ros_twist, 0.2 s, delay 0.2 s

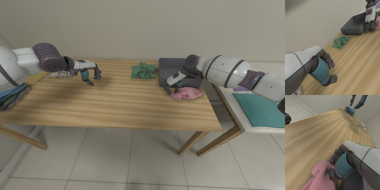R 764 -226 805, 1 -13 -99, 0 99 -13, 18, tips 22 37 153, 30 77 155, 6 73 155. L 706 291 965, 9 1 -100, -90 42 -8, 31, tips 22 -33 153, 30 -84 154, 6 -84 154. Base. Head 0 49. Camera 212 0 1395, 66 0 -75, 0 -100 0

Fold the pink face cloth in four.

right_twist: {linear: {x: 0.000, y: -0.013, z: 0.000}, angular: {x: 0.00, y: 0.00, z: 0.00}}
right_gripper: {position: 0.002}
right_thumb: {thumb_x: 0.000, thumb_y: 0.016, thumb_z: 0.001}
right_index: {index_x: 0.000, index_y: -0.015, index_z: 0.001}
right_middle: {middle_x: 0.000, middle_y: -0.019, middle_z: -0.001}
left_twist: {linear: {x: 0.000, y: 0.000, z: 0.000}, angular: {x: 0.00, y: 0.00, z: 0.00}}
left_gripper: {position: 0.031}
left_thumb: {thumb_x: 0.000, thumb_y: 0.000, thumb_z: 0.000}
left_index: {index_x: 0.000, index_y: 0.000, index_z: 0.000}
left_middle: {middle_x: 0.000, middle_y: 0.000, middle_z: 0.000}
cmd_vel: {linear: {x: 0.000, y: 0.000}, angular: {z: 0.00}}
head: {pan: 0.00, tilt: 0.00}
